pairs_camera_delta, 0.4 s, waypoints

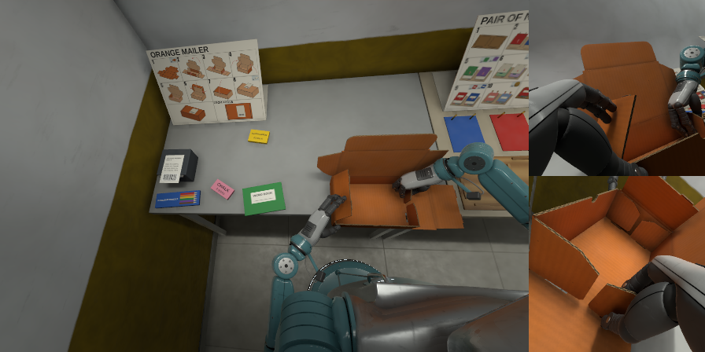R 463 60 787, 13 48 87, -99 -2 16, 0, tips 16 39 123, 21 50 125, 3 51 123. L 225 119 717, 80 -16 58, -5 94 33, 80, tips 16 -5 125, 20 -104 124, 3 -95 125. Base. Camera 1648, -15 -38 -91

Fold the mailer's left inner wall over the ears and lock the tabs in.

R: position x=+4 y=+5 z=+9 rotation rx=-1.3 ry=+0.4 rz=-0.1 thumb thumb_x=+4 thumb_y=+33 thumb_z=-18 index index_x=-2 index_y=-23 index_z=-12 middle middle_x=+2 middle_y=-9 middle_z=-5 | L: position x=+10 y=+1 z=+7 rotation rx=+4.2 ry=-1.7 rz=+7.1 grip=-17 thumb thumb_x=+0 thumb_y=-10 thumb_z=-1 index index_x=+0 index_y=+7 index_z=+3 middle middle_x=+1 middle_y=+8 middle_z=+0 | base forward=+0 left=+0 turn_left=+0.0
